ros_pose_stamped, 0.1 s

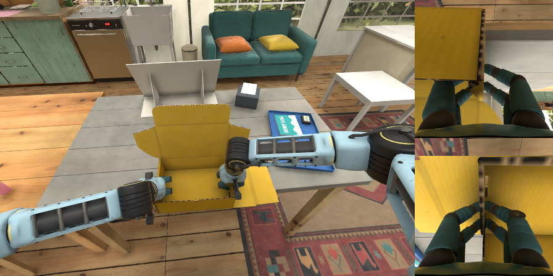R 466 -122 803, 18 -1 -98, 1 100 -1, 0, tips 18 -7 131, 19 7 130, -19 8 131, -19 -7 131. L 464 127 837, 61 -1 -79, 2 100 0, 3, tips 19 5 127, 19 -14 128, -19 -14 128, -19 5 127. Base. Head -6 46. Camera 133 -7 1391, 69 -7 -72, -10 -99 0
right_pose: {position: {x: 0.4662, y: -0.1215, z: 0.8025}, orientation: {x: 0.005, y: 0.996, z: -0.003, w: 0.090}}
right_gripper: {position: 0.0000}
right_thumb: {thumb_x: 0.0182, thumb_y: -0.0072, thumb_z: 0.1309}
right_index: {index_x: 0.0186, index_y: 0.0069, index_z: 0.1303}
right_middle: {middle_x: -0.0186, middle_y: 0.0080, middle_z: 0.1307}
right_ring: {ring_x: -0.0186, ring_y: -0.0067, ring_z: 0.1308}
left_pose: {position: {x: 0.4644, y: 0.1274, z: 0.8367}, orientation: {x: 0.010, y: 0.947, z: -0.004, w: 0.322}}
left_gripper: {position: 0.0027}
left_thumb: {thumb_x: 0.0186, thumb_y: 0.0053, thumb_z: 0.1267}
left_index: {index_x: 0.0186, index_y: -0.0136, index_z: 0.1276}
left_middle: {middle_x: -0.0186, middle_y: -0.0140, middle_z: 0.1284}
left_ring: {ring_x: -0.0186, ring_y: 0.0047, ring_z: 0.1274}
base: {forward: 0.0000, left: 0.0000, turn_left: 0.000}
head: {pan: -0.101, tilt: 0.800}

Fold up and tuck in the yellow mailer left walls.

right_pose: {position: {x: 0.4663, y: -0.1217, z: 0.8015}, orientation: {x: 0.005, y: 0.996, z: -0.003, w: 0.089}}
right_thumb: {thumb_x: 0.0179, thumb_y: 0.0009, thumb_z: 0.1271}
right_index: {index_x: 0.0196, index_y: -0.0061, index_z: 0.1241}
right_middle: {middle_x: -0.0176, middle_y: 0.0010, middle_z: 0.1278}
right_ring: {ring_x: -0.0176, ring_y: 0.0016, ring_z: 0.1268}
left_pose: {position: {x: 0.4643, y: 0.1268, z: 0.8291}, orientation: {x: 0.011, y: 0.946, z: -0.003, w: 0.325}}
left_gripper: {position: 0.0000}
left_thumb: {thumb_x: 0.0185, thumb_y: -0.0101, thumb_z: 0.1182}
left_index: {index_x: 0.0186, index_y: 0.0110, index_z: 0.1138}
left_middle: {middle_x: -0.0186, middle_y: 0.0165, middle_z: 0.1077}
left_ring: {ring_x: -0.0186, ring_y: -0.0207, ring_z: 0.1088}
base: {forward: -0.0001, left: 0.0000, turn_left: 0.000}
